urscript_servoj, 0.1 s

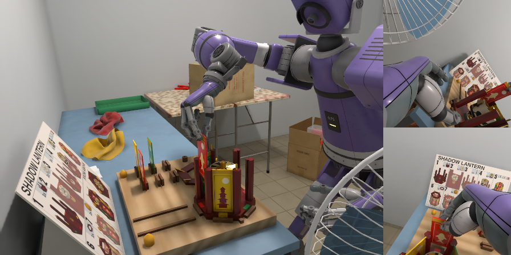R joints 135 29 -102 114 -121 63 -71, 527 45 244, 8 39 -92, 100 -7 5, 0, tips 15 40 124, 24 53 126, 6 53 125, -10 43 55. L joints -21 13 26 134 100 -28 18, 340 229 113, 57 -82 -7, -81 -57 11, 70, tips 15 -4 124, 21 -89 126, 4 -89 125, -12 -90 122. Torso joints 423. Base. Camera 777 644 486, -33 -89 -32, -93 37 -5
servoj([2.3538, 0.4985, -1.7813, 1.9872, -2.1109, 1.0933, -1.2430]) # right
rq_move(255) # right
set_thumb([0.015, 0.040, 0.124]) # right
set_index([0.024, 0.053, 0.126]) # right
set_middle([0.006, 0.053, 0.125]) # right
set_ring([-0.010, 0.043, 0.055]) # right
servoj([-0.3743, 0.2247, 0.4459, 2.3407, 1.7426, -0.4884, 0.3174]) # left
rq_move(69) # left
set_thumb([0.015, -0.004, 0.124]) # left
set_index([0.021, -0.089, 0.126]) # left
set_middle([0.004, -0.089, 0.125]) # left
set_ring([-0.012, -0.090, 0.122]) # left
set_torso([0.423])
set_base([0.000, 0.000, 0.0000])

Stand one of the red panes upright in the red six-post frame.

servoj([2.2775, 0.4915, -1.8246, 2.0022, -2.2324, 1.0758, -1.1778]) # right
set_thumb([0.018, 0.056, 0.118]) # right
set_index([0.021, 0.044, 0.122]) # right
set_middle([0.006, 0.044, 0.120]) # right
set_ring([-0.010, 0.043, 0.056]) # right
servoj([-0.3744, 0.2253, 0.4465, 2.3417, 1.7427, -0.4882, 0.3184]) # left
rq_move(70) # left
set_thumb([0.015, -0.005, 0.124]) # left
